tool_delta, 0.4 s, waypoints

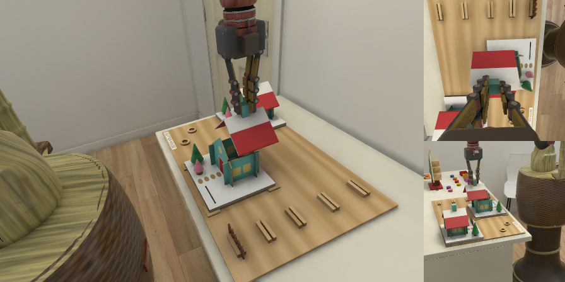R 47 268 535, 1 100 0, -92 1 -39, 19. Camera 475, -6 57 82, 99 11 0

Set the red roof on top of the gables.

R506539524499500500492
